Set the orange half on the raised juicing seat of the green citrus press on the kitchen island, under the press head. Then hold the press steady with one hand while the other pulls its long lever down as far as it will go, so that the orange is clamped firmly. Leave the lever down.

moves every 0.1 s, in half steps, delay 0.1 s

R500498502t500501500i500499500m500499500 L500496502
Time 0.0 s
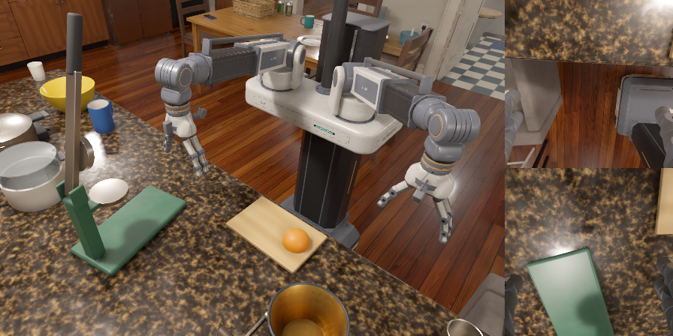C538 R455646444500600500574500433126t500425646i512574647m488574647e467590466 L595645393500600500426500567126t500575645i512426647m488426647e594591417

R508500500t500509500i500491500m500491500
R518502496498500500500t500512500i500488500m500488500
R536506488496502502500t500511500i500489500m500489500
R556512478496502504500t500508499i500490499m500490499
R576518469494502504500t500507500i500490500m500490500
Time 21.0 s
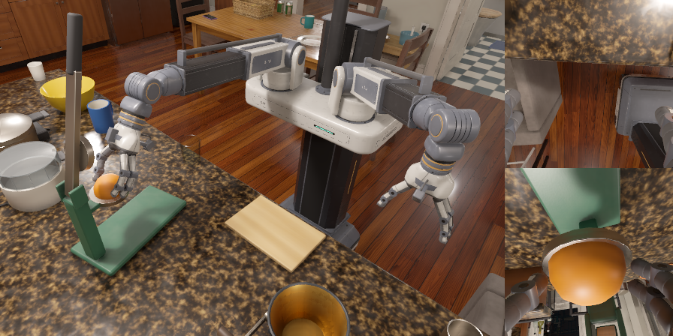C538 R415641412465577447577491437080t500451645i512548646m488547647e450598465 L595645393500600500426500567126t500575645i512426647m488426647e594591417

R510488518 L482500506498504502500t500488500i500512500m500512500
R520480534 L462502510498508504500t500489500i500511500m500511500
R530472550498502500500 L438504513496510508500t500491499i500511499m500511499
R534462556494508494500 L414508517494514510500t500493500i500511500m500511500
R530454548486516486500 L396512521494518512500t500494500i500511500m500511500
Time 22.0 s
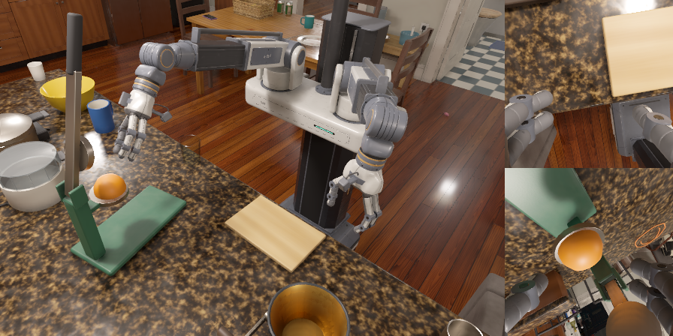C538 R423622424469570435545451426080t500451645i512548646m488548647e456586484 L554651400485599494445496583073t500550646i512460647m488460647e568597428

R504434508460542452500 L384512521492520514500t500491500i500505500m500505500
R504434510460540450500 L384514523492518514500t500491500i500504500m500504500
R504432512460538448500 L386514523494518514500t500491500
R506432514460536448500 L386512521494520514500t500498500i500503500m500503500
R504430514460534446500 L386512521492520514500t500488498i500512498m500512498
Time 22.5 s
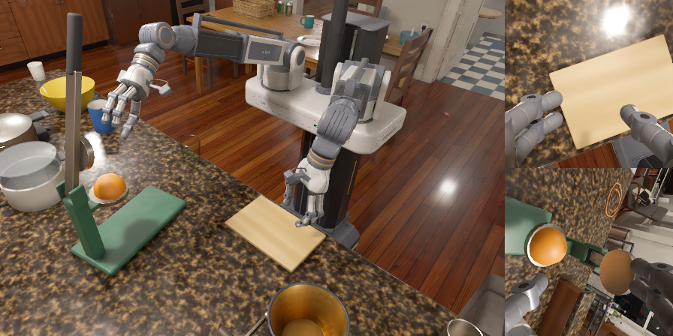C538 R424607426472558424498420440080t500451645i512548646m488548647e456581490 L527654405474596492458496591055t500539646i512467647m488467647e554600432

R504428514460532444500 L384512521492520514500t500495500i500501500m500501500
R504426514461530442500 L386512521492520514500t500488498i500507499m500507499
R502424514461530442500 L386514521494520514500t500501501i500495501m500495501
R500424512461528442500 L386514521494520514500
R498420510461524440500 L386512521492520514500t500504501
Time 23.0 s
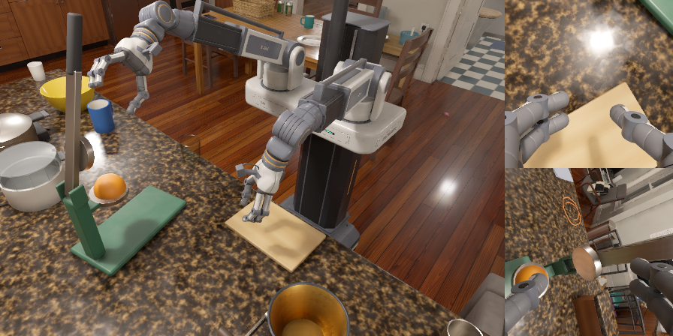C538 R425589429474543413445420477080t500451645i512548646m488548647e455573498 L497658410462592493475497597041t500530645i512472646m488472646e535605435

R494418510461522440500 L386512521492520514500
R490414508461520438500t500507500i500495500m500495500 L386514521494520514500
R490412506461518438500 L386514521494520514500
R488410502463516440500i500495500 L386514521492520514500
R486416498466514444500t500504500i500495500m500495500 L386514521492520514500
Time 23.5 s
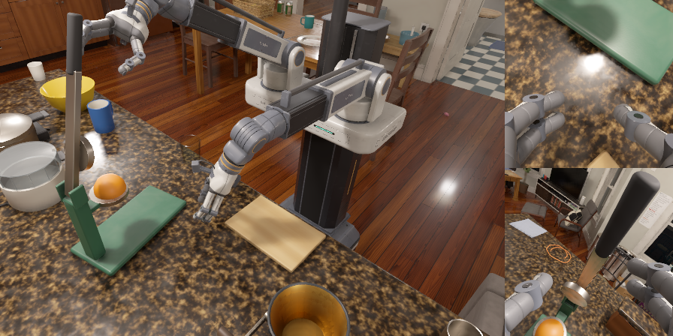C538 R423567430477525406410458511071t500456645i512544646m488544647e453565503 L468662415451587495493501600048t500533646i512468647m488468647e516611437

R484434486472510454500t500504500i500495500m500495500 L388514521492520514500
R486458470482506470500t500504500i500495500m500495500 L390516519494518514500
R488482454490502484500t500505500i500495500m500495500 L398524517494518514500
R488498444t500505500i500495500m500495500 L412536515492520512500
R487506442t500505500i500495500m500495500 L434546511492518512500
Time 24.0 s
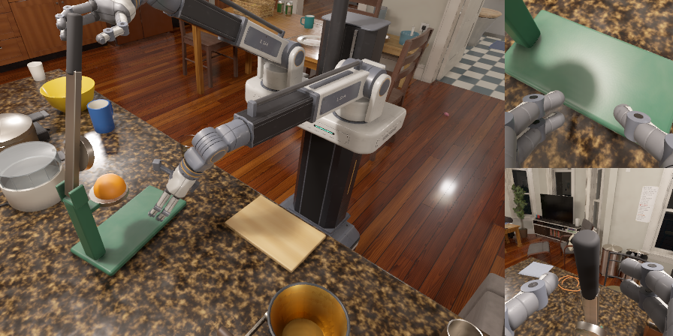C538 R418556421477515404403490522057t500463645i512537646m488537647e447559496 L438669420440580500511508599048t500533646i512468647m488468647e492620437

R489506442t500505500i500495500m500495500 L456550506494514510500
R494506452t500505500i500495500m500495500 L476548502496510508500
R494502466t500505500i500495500m500495500 L488540502
R498500482t500505500i500495500m500495500 L496528502500502502500
R500498494t500505500i500495500m500494500 L500516502
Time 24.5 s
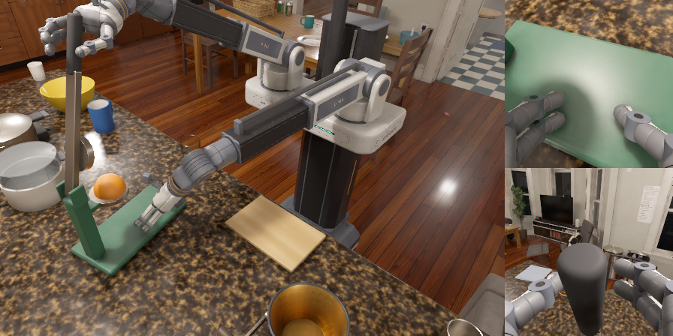C538 R416558410477515404403489522043t500470645i512530646m488531647e444560486 L430679420436576503518512598047t500532645i512468647m488468647e488631436

Rt500505500i500495500m500494500 L500516500
Rt500505500i500495500m500494500 L500516500
Rt500505500i500495500m500494500
Rt500505500i500495500m500494500 Lt500502501
Rt500505500i500495500m500494500
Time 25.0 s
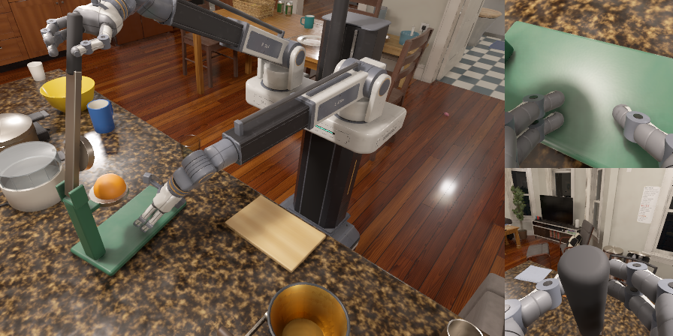C538 R416558410477515404403489522030t500477645i512524646m488523647e444560486 L430679421435576503518512598047t500532645i512468647m488468646e488631436

Rt500505500i500495500m500494500
Rt500505500i500495500m500494500 Lt500503501
R498500498t500505500i500495500m500494500
R498500496t500505500i500495500m500494500 Lm500501500
Rt500505500i500495500m500494500
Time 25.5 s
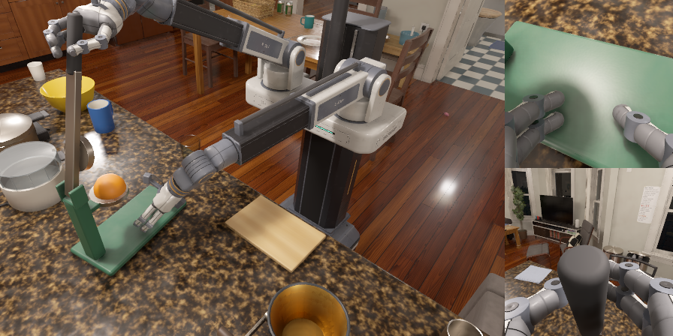C538 R416558410477515404403489522015t500484645i512517646m488515647e444560486 L430679420435576503519512598047t500532645i512468647m488468646e488631436

Rt500505500i500495500m500494499
Rt500505500i500495500m500494499
Rt500505500i500495500m500494500 Lt500504502
Rt500505500i500495500
R500500502500498500500t500504500i500495500m500497500
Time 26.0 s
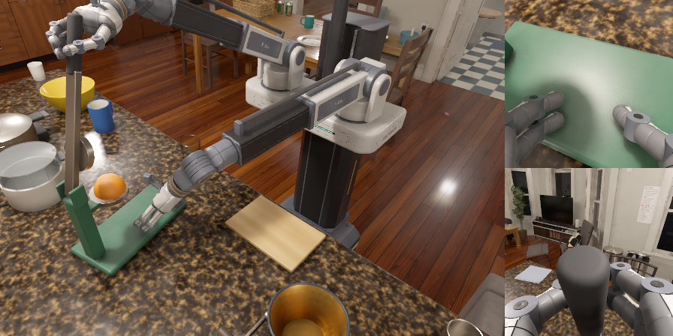C538 R416558410477515404403489522000t500492645i512509647m488506647e444560486 L430679420435576504519511598047t500532645i512468647m488468646e488631435

R504504508498494504500t500503500i500495500 Lm500501501
R510512520494488510500t500502499i500498499m500497499 Lt500505501
R518520532490480516500t500511494i500493496m500490496
R526526544486472522500t500521487i500485492m500482491
R532530554484466528500t500525483i500482490m500480488
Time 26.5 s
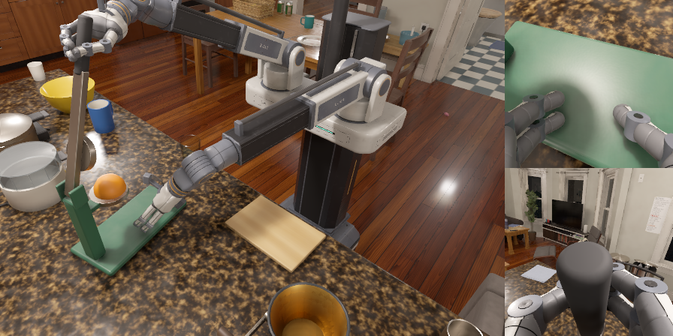C538 R420561415488507401403480510000t500496644i512503645m488502646e443567493 L430679420435576503518511598047t500533646i512468647m488468647e488631435

R535538560484464532500t500518489i500489494m500486492
R537544562484464534500t500511494i500494497m500491495
R537548560484464536500t500504498i500499500m500497499
R536552556486466540500t500498501i500504502m500502501 Lt500505501
R536556552486466542500t500498501
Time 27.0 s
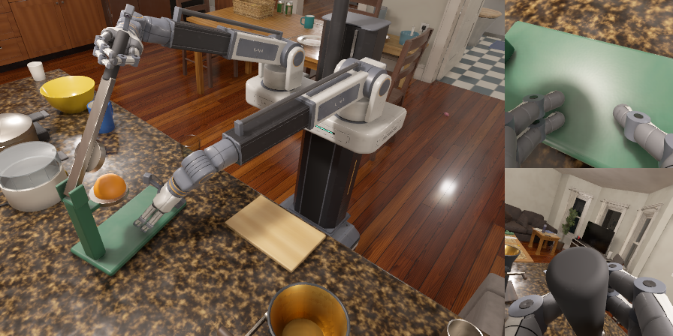C538 R430571429515496401412455489000t500497643i512503645m488502646e439580504 L430679420435576503518511598047t500533646i512468647m488468647e488631435

R536564550488468542500i500503501
R536568546488470542500t500499500
R534572542490472544500 Lm500499500
R530576540492472546500
R528578538492474548500
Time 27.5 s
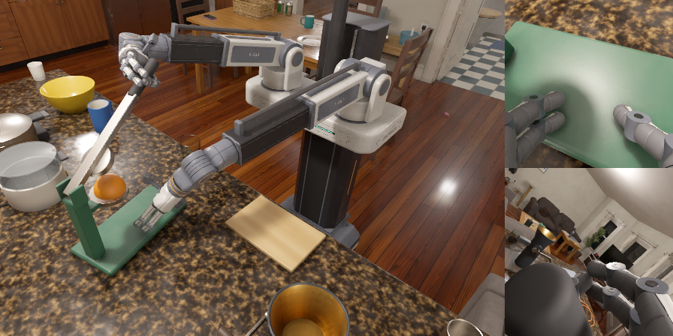C538 R440590441542499409443422475000t500494644i512506646m488503646e434596512 L430679420435576503518511598047t500533645i512468647m488468647e488631435

R524582534492476548500
R520586530492480550500i500499500 Lt500506501
R516588526494482550500
R510590524494484550500t500501500
R506588520494486552500
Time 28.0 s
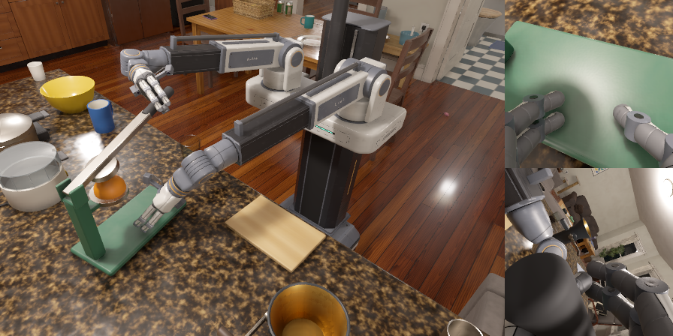C538 R446609448553512416481405474000t500494644i512506646m488503646e433605514 L430679420435576504519511598047t500533645i512468647m488468646e488631435

R502588518494488552500
R500584514494492550500
R498578510494494544500
R496568504494496538500 Lt500506501
R496556502492498528500
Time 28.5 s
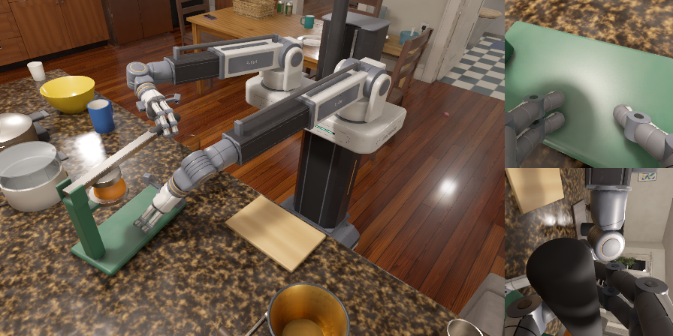C538 R446631452551530419523405479000t500495644i512506646m488503646e435614516 L430679420435576504518511598047t500533645i512468647m488468646e488631435

R498544500492500518500
R498534498492500510500
R498526498494500506500 Lm500498501
R498518498494502504500m500497499
R498512500t500510495i500492496m500488495
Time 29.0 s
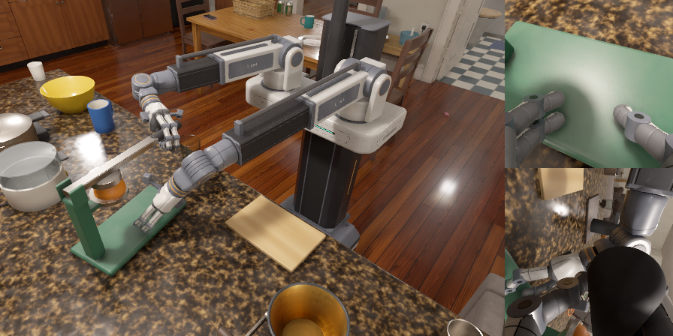C538 R446640452547531417535408486000t500495644i512506646m488507647e437621517 L430679420435576503518511598047t500533645i512468647m488468646e488631435

Rt500521487i500483491m500478489
Rt500526482i500477487m500473485 Lt500507501
Rt500518488i500482491m500478489
R496508500t500509495i500489495m500484493
R496508500498500498500t500503498i500494498m500489496
R496510500t500497501i500499500m500494498
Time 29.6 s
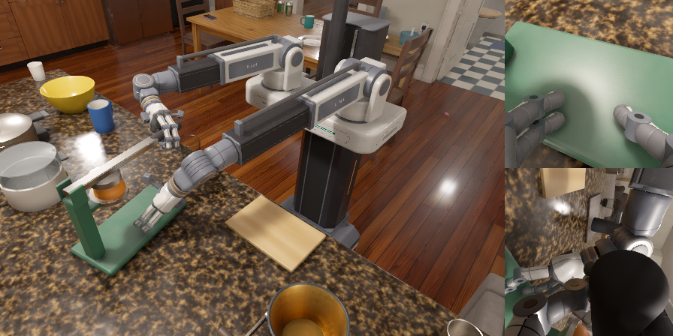C538 R446641452546531417537408486000t500503641i512504645m488505646e437622517 L430679420435576503518512598047t500533645i512468647m488468647e488632435

R496512500t500492503i500503501m500498500
R496514498496500498500
R496514498
Ri500499500 Lt500507502
Rt500508496i500490497m500486495
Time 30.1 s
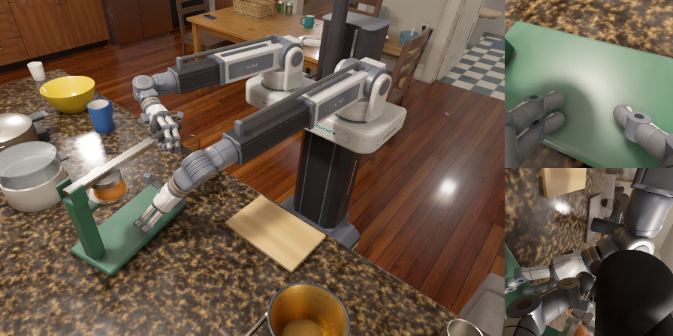C538 R445642452547531417537408487000t500495643i512510646m488509648e437623517 L430679420435576503518512598047t500533645i512468647m488468647e488632435

Rt500520488i500481491m500477489
Rt500525483i500475487m500472485
Rt500519487i500480489m500475487
Rt500511491i500486492m500481490 Lt500508501
R496508500t500490502i500506501m500502499
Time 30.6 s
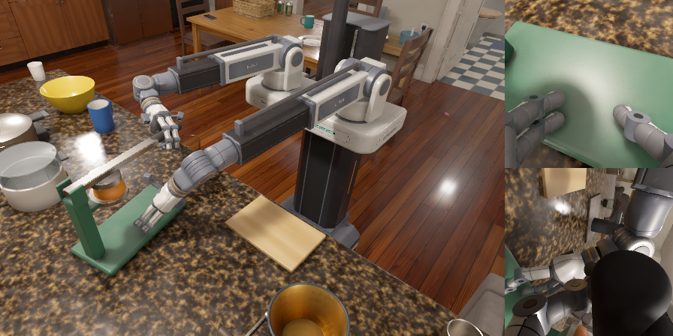C538 R446641452547531417537408487000t500504639i512504644m488504646e437623517 L431679420435576503518511598047t500532646i512468647m488468647e488632435

R496504500500502496500t500466506i500527504m500525502
R496500500t500453506i500535504m500540502
R498492500500500496500i500533502m500539500
R500488500502500496500t500476500i500527498m500524499 Lm500497501
R500486500504500496500t500491500i500512499m500508499
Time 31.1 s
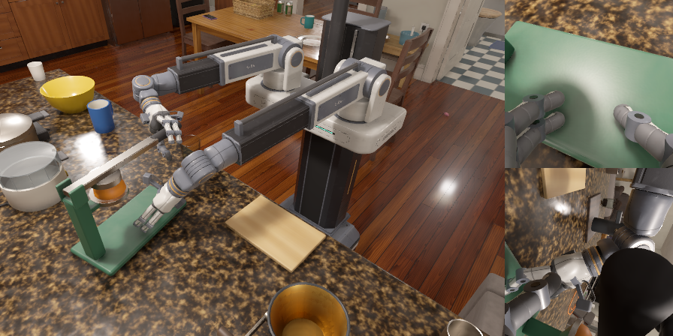C538 R445641452547531417535408485067t500458645i512541648m488543647e437622517 L430679420435576503518511598048t500533645i512468647m488469647e488631435

R500488502i500504499 Lt500507501
R500488502504500498500i500498500
R500488502504500498500m500499500
R502490500t500501500i500498500m500499500 L500514502
R502492500502500498500 L500508502
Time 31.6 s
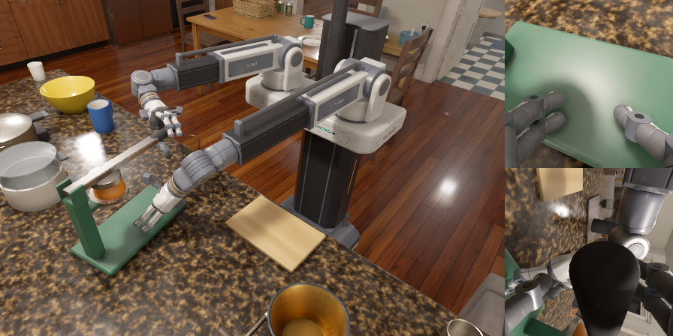C538 R445638452547533418533407482072t500455645i512544647m488544647e437619517 L430679420435576503518511598048t500533645i512468647m488469647e488631435

R498492502m500499500 L502496502t500506501m500496500
R492490506 L508478502
R484486516 L518456502m500499500
R474480528 L534438500t500498500m500502500
R462474538 L546434500t500495500
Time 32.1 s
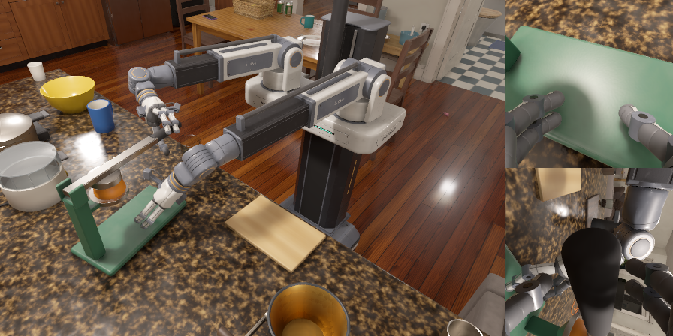C538 R443636454547533418533407482071t500456645i512544647m488544647e435617518 L432674420436577503519512598055t500539646i512468647m488465647e489628436

R454470544 L550434498t500495499
R452468546 L544442500
R456470542 L534458500
R464476534 L522474500
R476484524
